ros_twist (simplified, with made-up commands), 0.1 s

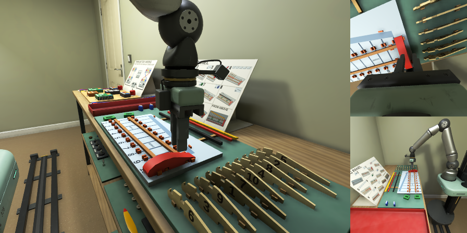R 460 -153 88, 0 0 -100, -22 -98 0, 20. Camera 265 -420 250, 54 78 -30, 82 -57 1

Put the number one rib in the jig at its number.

twist: {linear: {x: 0.035, y: -0.105, z: 0.007}, angular: {x: 0.00, y: -0.01, z: -1.30}}
gripper: {position: 0.020}
